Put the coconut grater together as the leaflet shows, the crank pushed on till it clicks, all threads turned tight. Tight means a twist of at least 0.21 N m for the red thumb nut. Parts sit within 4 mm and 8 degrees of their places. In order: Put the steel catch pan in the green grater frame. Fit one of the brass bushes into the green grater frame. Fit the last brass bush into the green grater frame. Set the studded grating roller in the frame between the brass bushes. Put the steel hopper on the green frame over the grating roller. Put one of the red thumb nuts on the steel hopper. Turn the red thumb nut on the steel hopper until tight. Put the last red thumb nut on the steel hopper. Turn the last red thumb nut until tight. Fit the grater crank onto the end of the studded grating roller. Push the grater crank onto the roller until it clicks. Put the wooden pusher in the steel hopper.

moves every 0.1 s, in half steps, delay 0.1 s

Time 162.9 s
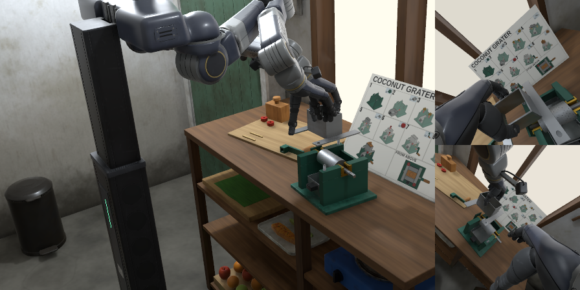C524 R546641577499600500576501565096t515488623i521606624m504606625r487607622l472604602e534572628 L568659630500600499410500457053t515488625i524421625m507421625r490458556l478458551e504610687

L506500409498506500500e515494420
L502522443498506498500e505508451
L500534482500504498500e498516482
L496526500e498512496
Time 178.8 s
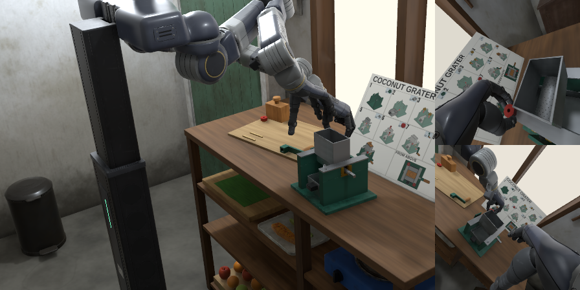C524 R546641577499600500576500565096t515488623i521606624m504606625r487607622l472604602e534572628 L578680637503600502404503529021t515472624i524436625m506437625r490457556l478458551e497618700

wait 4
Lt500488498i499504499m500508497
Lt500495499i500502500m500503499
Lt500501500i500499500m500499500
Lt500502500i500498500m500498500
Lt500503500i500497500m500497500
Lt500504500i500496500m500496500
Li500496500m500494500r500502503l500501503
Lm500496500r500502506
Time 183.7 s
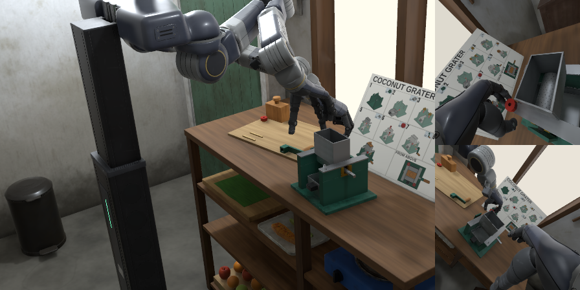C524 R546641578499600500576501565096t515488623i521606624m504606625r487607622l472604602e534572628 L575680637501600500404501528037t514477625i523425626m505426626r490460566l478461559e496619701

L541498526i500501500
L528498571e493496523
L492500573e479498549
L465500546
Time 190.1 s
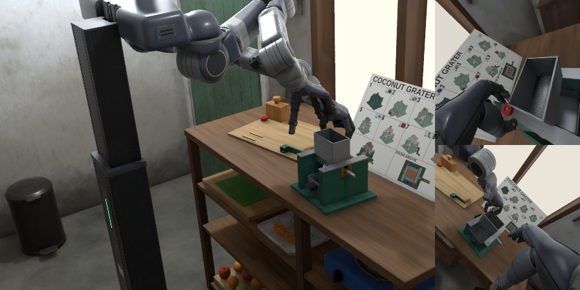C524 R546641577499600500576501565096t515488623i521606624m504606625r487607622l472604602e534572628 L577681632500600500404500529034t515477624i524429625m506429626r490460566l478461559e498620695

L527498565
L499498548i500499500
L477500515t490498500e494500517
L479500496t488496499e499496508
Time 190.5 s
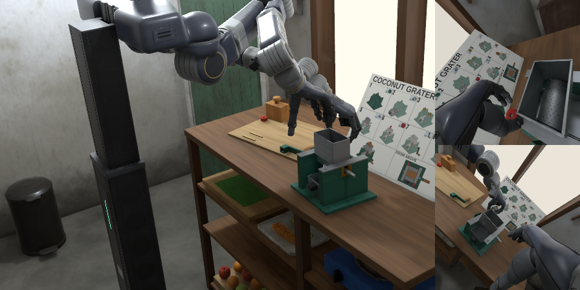C524 R546641576500600500576500565096t515488623i521606624m504606625r487607622l472604602e533572629 L580681637500600500404500529036t520480625i524430625m506429625r490460566l478461559e496620699

Lt496498499
Lt499499500
Lt502500500
hold
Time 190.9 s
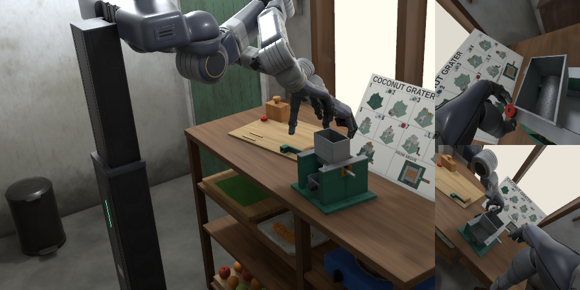C524 R546641577499600500576501565096t515488623i521606624m504606625r487607622l472604602e534572628 L578681637500600500404500529033t513477624i524429625m506429625r490460566l478461559e496620699

hold
hold
L496500502
Lt500492500i500508500m500505500
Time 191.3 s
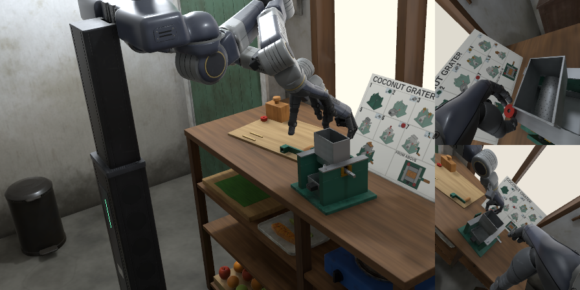C524 R546641577499600500576500565096t515488623i521606624m504606625r487607622l472604602e534572628 L578681637500600500404500529033t515477624i524429625m506429625r490460566l478461559e496620699

Lt500490500i500510500
Lt500496500i500505500m500505500
Lt500502500i500500499m500505500
Lt500498499i500503499m500501499
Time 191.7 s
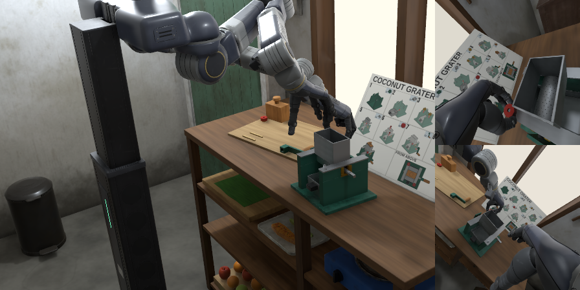C524 R546641577499600500576500565096t515488623i521606624m504606625r487607622l472604602e534572628 L578681637500600500404500529025t515474625i524435625m506435626r490460566l478461559e496620699

Lt501484496i499509498m500506498r500500499l501500499
Lt502473492i498513497m500510496r500500497l501500497
Lt503472491i498513496m500511496
Lt502473490i498514495m499511495r500500497
Lt502473490m499512495r500500497l500500498
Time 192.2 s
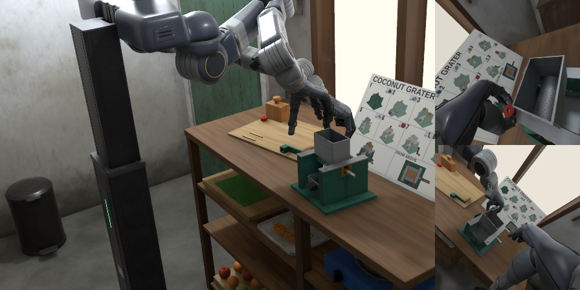C524 R546641577499600500576500565096t515488623i521606624m504606625r487607622l472604602e534572628 L578681637500600500404500529021t515471625i524436626m507435625r490460564l479460557e496620699

Lt502471489i497515495m499513494l500500498
Lt503468487i497517494m500514494r500500497l500500498
L498498502500510500500t503465485i497518494m500516493r500500497l501499498
L498498502500526500500l500499498
L498498500500536500500m499515493r500499497l500499498
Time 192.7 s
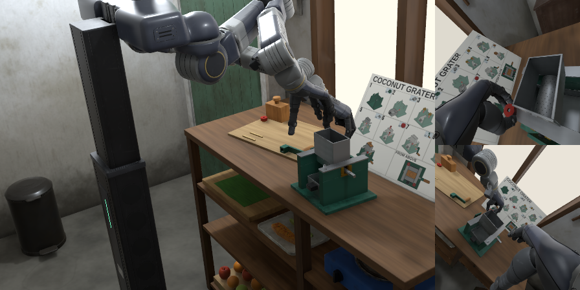C524 R546641577499600500576500565096t515488623i521606624m504606625r487607622l472604602e534572628 L578681637500600500407500538020t517471625i525436626m507436625r490460559l479460553e496620700

L498498500500538500500t501467486m499514494l500499498
L498498498500540500500t499468487i497518494m499512495
L496498496500540500500t498470488m499510495r500499499l500499499
L496498496500540498500t496472489i497517494m499508496
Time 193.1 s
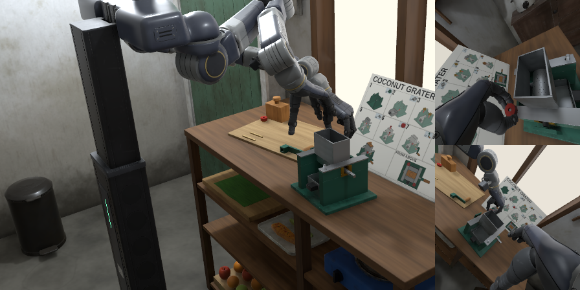C524 R546641577499600500576501565096t515488623i521606624m504606625r487607622l472604602e534572628 L578681637499600500422499562019t520471625i525436626m506438624r490459557l479459551e496622699

L496498498500540498500t495474490i497516494r499499499
L496498498500542500500t494475490m501507497r499499499
L496498498500542500500t493475490r499498499
L496498498500532498500t493472489i497518494m501508496
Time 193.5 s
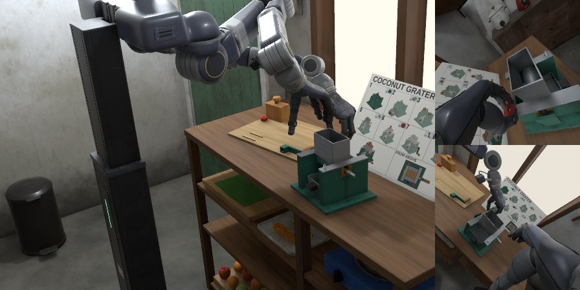C524 R546641577499600500576500565096t515488623i521606624m504606625r487607622l472604602e534572628 L578681637499600500444500583019t521470624i524435626m505438624r490458556l478458551e497623695

L496498496500516498500t493470488m501509496r500499500
Lt493469487i497519493
Lt492470487
hold
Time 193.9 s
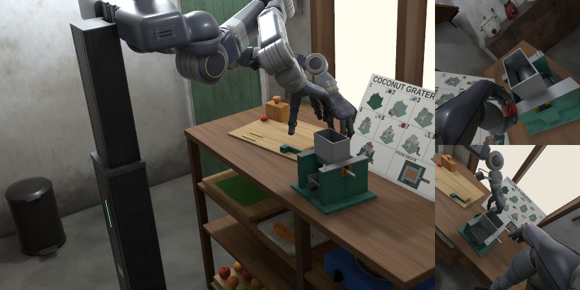C524 R546641577499600500576500565096t515488623i521606624m504606625r487607622l472604602e534572628 L578681637500600499449501586018t520470624i525435626m506439624r490457556l478458551e498623694

L496498498500500500500
Lt491470487
L496498498
hold
Lt495482494i498511497m500505498
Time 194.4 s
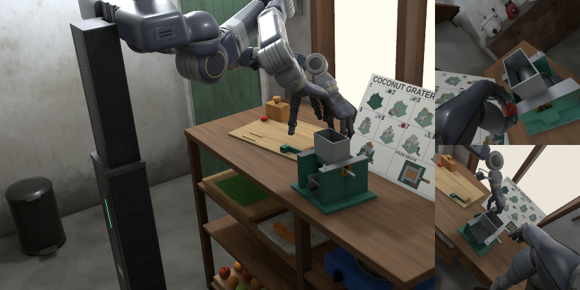C524 R546641577499600500576500565096t515488623i521606624m504606625r487607622l472604602e534572628 L578682637500600499448501586019t520470624i525435626m506439624r490457556l478458551e498623694

Lt499497500i500502500m500501500
L496498498t500501500i500499500m500499500
Lt500502500i500498500m500497500
Lt499503500i500496500m500496500
Lt498505499i500494499m500493500r500501501l500501501
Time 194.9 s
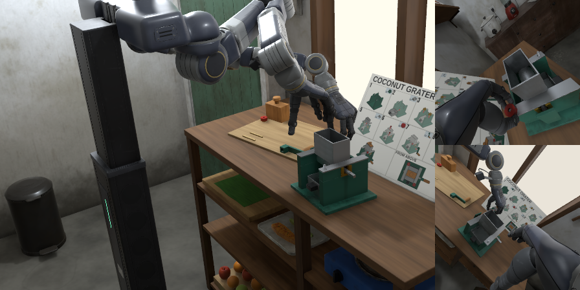C524 R546641577499600500576500565096t515488623i521606624m504606625r487607622l472604602e534572628 L578681637500600499449501586025t521474625i525433626m505436624r490457556l478458551e498623693

Lt496505499i499496499m501492500r500500503l500500503
Lt496503500m501495501r500501504l500501504
Lt497500500i499500500r500501503l501503504
Lt498499500r500503504l501502505
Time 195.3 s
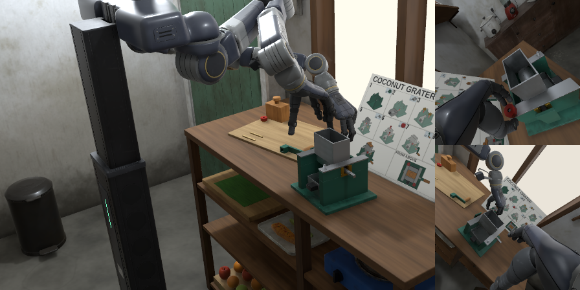C524 R546641577499600500576500565096t515488623i521606624m504606625r487607622l472604602e534572628 L578682637500600499449501586035t517478624i524429625m506429625r490458560l478460555e498623693

Lr500502504
Lr500502503
Lr500500502l500500502
Lr500500502
hold
L496498500502492500500
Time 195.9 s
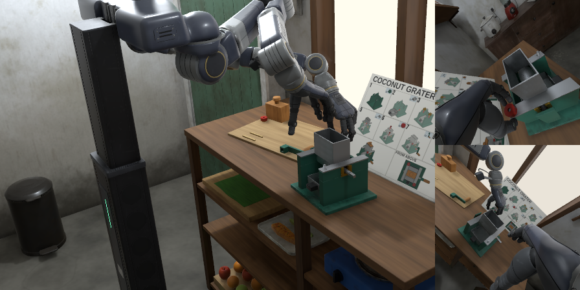C524 R546641577499600500576500565096t515488623i521606624m504606625r487607622l472604602e534572628 L578681637500600499449501586034t516477624i524429625m506429625r490460565l478461560e498623693

L496498498502466500500
L494498499500444500500
L494496499500438500500
L496496498500436500500
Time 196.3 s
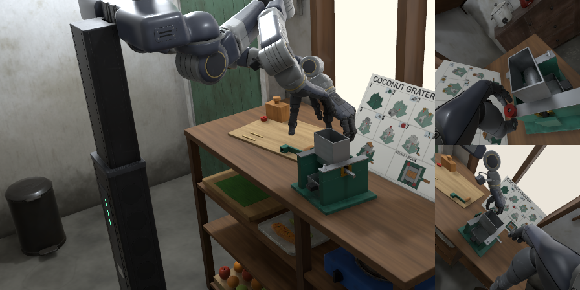C524 R546641577499600500576500565096t515488623i521606624m504606625r487607622l472604602e534572628 L578682637500600500426500568034t516477624i524429625m506429625r490460565l478461560e495623699

L498498498500434500500e506482503
L498498498500444500500t499495500i500506500m500507500
L498498498500472500500t500496500i500503500m500503500
L498498500500492500500t501484496i499507498m500508497r500499499l501500498
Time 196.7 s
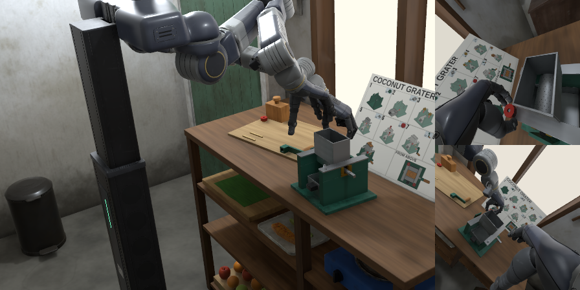C524 R546641577499600500576500565096t515488623i521606624m504606625r487607622l472604602e534572628 L578681636500600500405500531028t515475624i524432625m506432625r490460565l478461560e496620699

Lt500501500i500504500m500505500r500499501l501500500
Lm500501501
Lt501490498i499503500m500504499r500500501l501500500
Lt503469489i498511496m499512494r500500497l500500498
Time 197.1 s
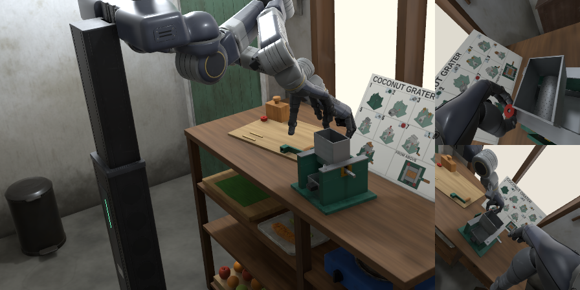C524 R546641577499600500576500565096t515488623i521606624m504606625r487607622l472604602e534572628 L578681637500600500405500530025t515475624i524436625m506435626r490460566l479461560e497620699

Lt505456478i497520491m499520489
Lt505456477i497521491m499520489r500500497l500500497
Lt506456477i497523491m499522489r500500497
Ll501499498
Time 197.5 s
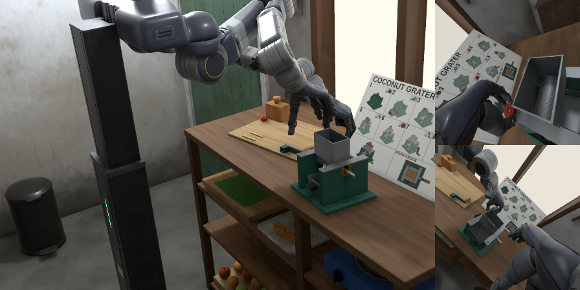C524 R546641577499600500576500565096t515488623i521606624m504606625r487607622l472604602e534572628 L578681637500600500405500530019t516470623i523437625m506436624r490460563l479461557e496620699

Li496522491r500500497l501499498
L498498500500506500500t505459479i495519492m502519491r500500497l501499498
L498498500500522500500t504462482i496518493m502517492l500500498
L498498500500534500500t504464483i498518493m502516492r500499497l500500498
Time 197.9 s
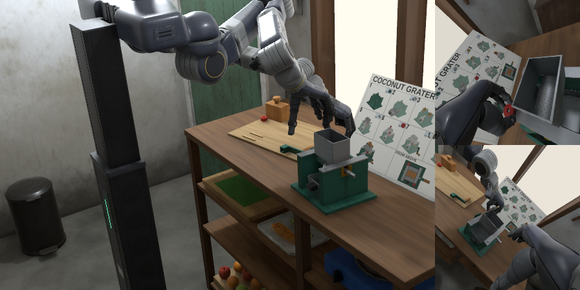C524 R546641577499600500576500565096t515488623i521606624m504606625r487607622l472604602e534572628 L578681637499600501406499534019t516470624i523437625m505437625r490460559l479460554e496620699

L498498498500538498500t501466485i498517494m500515493l500500498
L496498498500540498500t499467486m501514494
L496498496500540500500t497468487i497517494m500512494r499499499l500499499
L495498494500540500500t494470488i497517494l500499499
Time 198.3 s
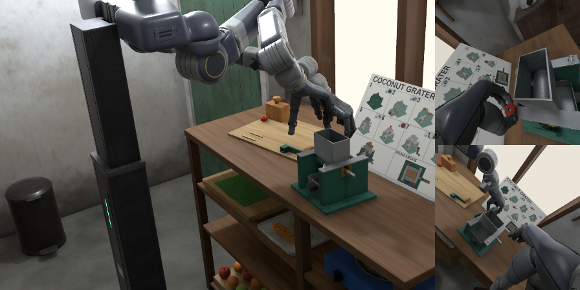C524 R546641577499600500576501565096t515488623i521606624m504606625r487607622l472604602e534572628 L578681637500600501417500556019t521470624i525436625m505438625r490459557l479460552e496621700

L493498495500542500500t492472489i497517494m500510495r500499499
L493498495500542500500t490473489i498517494r500498499l500499499
L493498495498542500500t489473489
L493498495498536500500t488471487m501511495
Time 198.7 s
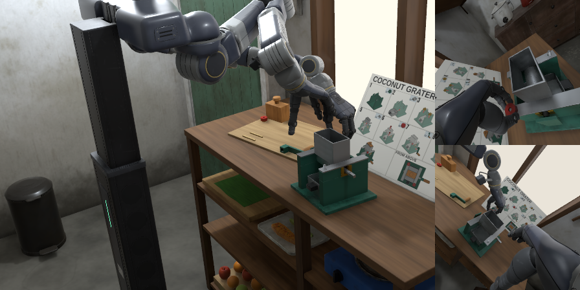C524 R546641577499600500576500565096t515488623i521606624m504606625r487607622l472604602e534572628 L578681637500600501440499580018t524470624i523435625m505439624r490457556l478458551e497622695

L493500495500520500500t487469486i498518493
hold
Lt486468486
Lt486468485m501512494
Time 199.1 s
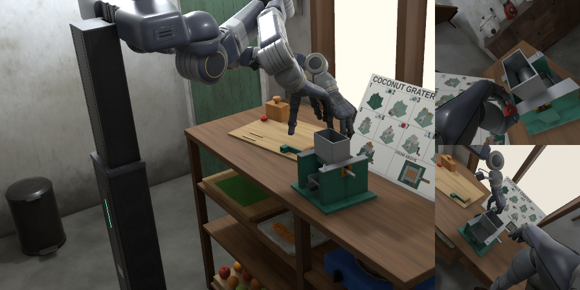C524 R546641577500600500576500565096t515488623i521606624m504606625r487607622l472604602e534572628 L578681637500600500450500586018t524470624i524437625m505438625r490457556l478458551e498622693

Lt492480493i498510497m501508497
Lt498496499i500502499m500501499
Lt500501500i500499500m500499500
Lt499502500i500498500m500497500
Lt499503500i500496500m500496500
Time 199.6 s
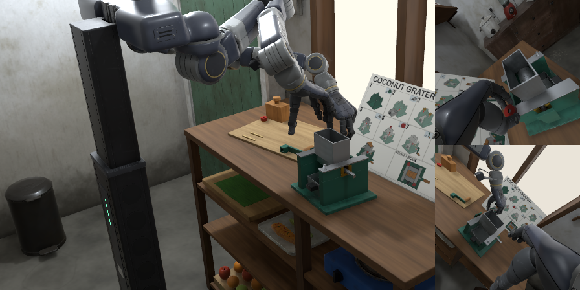C524 R546641577499600500576500565096t515488623i521606624m504606625r487607622l472604602e534572628 L578681636500600500450500587022t525472624i524435625m505437625r490457556l478458551e498622693

L496498500500502500500t498505500i500494500m500494500r500501501l500501501
L496498502t494505500i500496500m501494500r500501502
Lt493504501m501496501r500502506l501502505
Lt494501501m501498501r500501504l501501503
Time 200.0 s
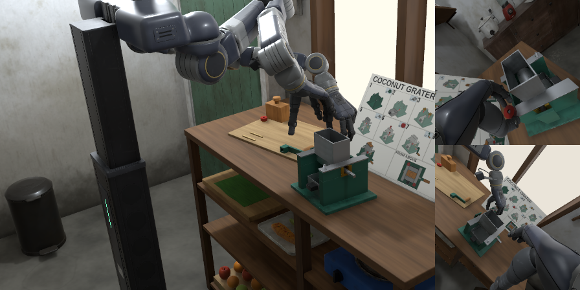C524 R546641577499600500576500565096t515488623i521606624m504606625r487607622l472604602e534572628 L578681636500600500451500587032t521477624i524430625m505431625r490458557l478459552e498622693

Lt496500500r500501507l501501506
Li500499501r500501505
Ll500501504
hold
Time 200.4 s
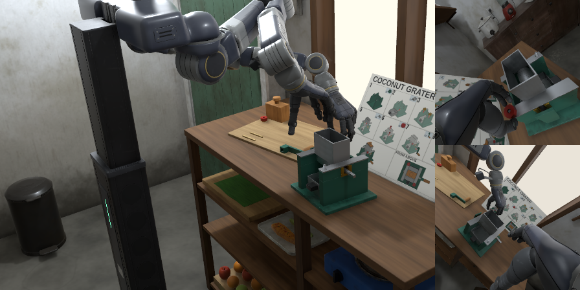C524 R546641577499600500576500565096t515488623i521606624m504606625r487607622l472604602e534572628 L578681636500600500451500587033t516477624i524429626m506429626r490460565l479461558e498622693

L496490500500498500500t499502500i500498500m500497500r500500501
L496468502500494500500e504480514
L491452513502482500500
L476450539502460500500t500501500
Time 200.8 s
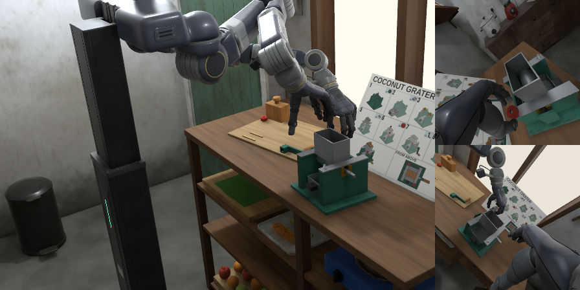C524 R546641577499600500576500565096t515488623i521606624m504606625r487607622l472604602e534572628 L578677637500600501447499585037t515479624i524427626m506427626r490460566l478461559e498621695

L459466565500444500500
L449494582498438500500
L445516587498438500500e436508580
L445524585500438500500
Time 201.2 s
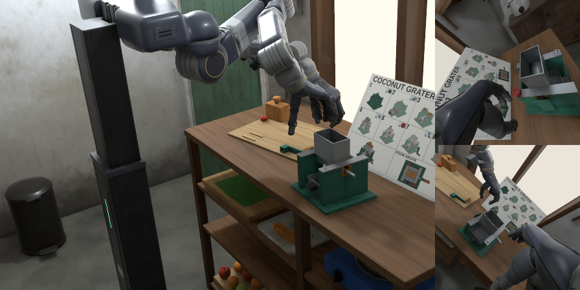C524 R546641577499600500576500565096t515488623i521606624m504606625r487607622l472604602e534572628 L568673655500600501414500551038t515479624i524427626m506427626r490460566l478461559e485619717

L445522585500438500500
L447522584500438500500
L447522586500438500500e435532529
L445524587500438502500e438532521
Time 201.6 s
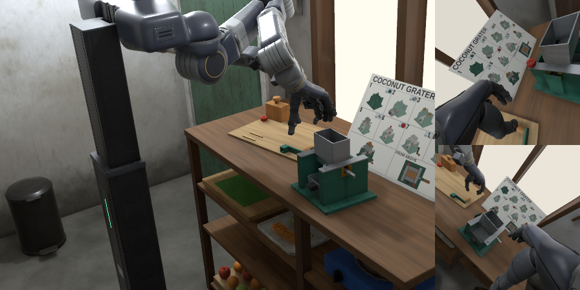C524 R546641577499600500576500565096t515488623i521606624m504606625r487607622l472604602e534572628 L556678674501600500400500506038t515479624i524427626m506427626r490460566l478461559e469626727

L447524588500438502500e441534513
L447524588500438502500e442534506
L447524588500438502500e446532502
L447524586502438502500e452530499
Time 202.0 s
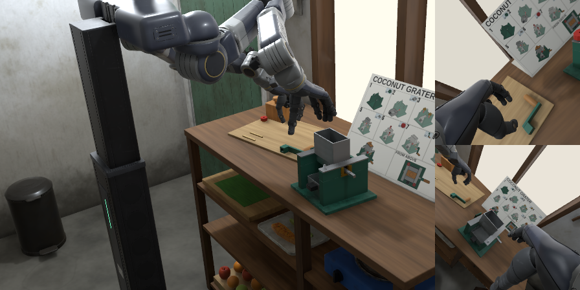C524 R546641577499600500576500565096t515488623i521606624m504606625r487607622l472604602e534572628 L544684694500600500408500460038t515479624i524427626m506427626r490460566l478461559e455634729

L447524588502438502500e455528497
L447524588500438500500e459526493
L450526590500438502500e465522492
L456526591500438502500e477518491
